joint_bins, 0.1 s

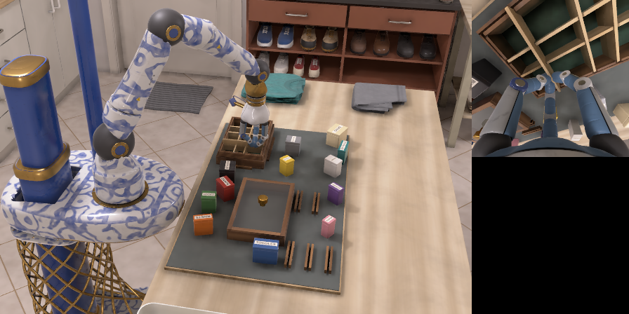R joints -40 25 0 106 4 49 5, 398 293 73, -2 4 -100, 85 53 0, 0, tips 0 -6 146, 9 6 147, -5 2 146. Torso joints 495. Base. Camera 640 -1230 1038, -16 82 -55, 98 20 0

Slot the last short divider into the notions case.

128 129 128 129 128 127 128 41 128 128 128 128 128 128 128 128 128 128 128 128 128
